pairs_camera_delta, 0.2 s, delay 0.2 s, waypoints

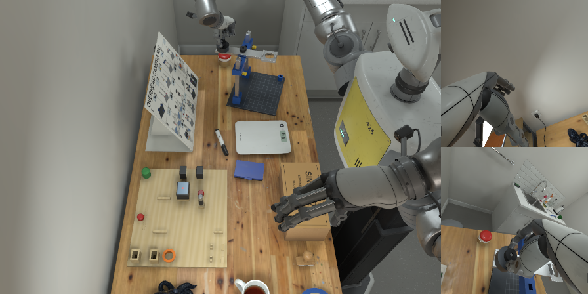R 12 -432 1530, 5 60 80, 57 -68 47, 10, tips 15 31 134, 27 67 136, 7 47 76, -11 44 67. L 148 111 624, -48 60 64, 86 17 48, 104, tips 9 10 133, 25 -112 135, 6 -113 135, -11 -113 131. Base. Camera 1229, 0 -59 -81

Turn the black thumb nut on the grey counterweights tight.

R: position x=-4 y=-2 z=+0 rotation rx=+0.0 ry=+2.9 rz=+4.7 grip=-10 thumb thumb_x=+5 thumb_y=+32 thumb_z=-12 index index_x=-5 index_y=-29 index_z=-13 middle middle_x=+0 middle_y=+0 middle_z=-7 ring ring_x=+0 ring_y=+2 ring_z=-7 | L: position x=-1 y=-1 z=+1 rotation rx=+0.0 ry=+0.4 rz=-0.3 | base forward=+0 left=+0 turn_left=+0.0
